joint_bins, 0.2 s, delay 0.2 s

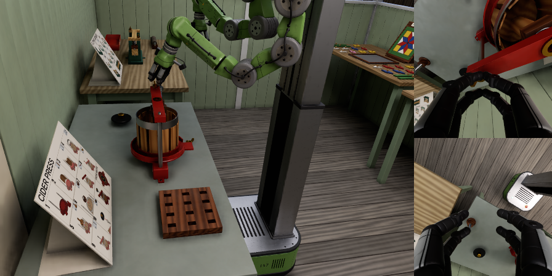R joints 62 -27 92 53 108 162 -76, 260 -531 346, 0 0 -100, -53 85 0, 50, tips 18 -33 146, 18 33 146, -18 33 147, -18 -33 146. L joints -30 -3 43 83 139 121 48, 520 -60 312, 36 -22 -91, 51 86 0, 0, tips 18 5 146, 18 -6 146, -18 -6 146, -18 5 146. Torso joints 832. Base. Camera 578 1257 765, -19 -85 -48, -98 19 6

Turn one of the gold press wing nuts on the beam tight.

128 128 128 128 128 128 128 102 128 128 128 128 128 128 128 128 128 128 128 128 125 141 122 117 130 122 134 0 128 128 128 128 127 129 128 127 129 128 129 129 128 128 128 128
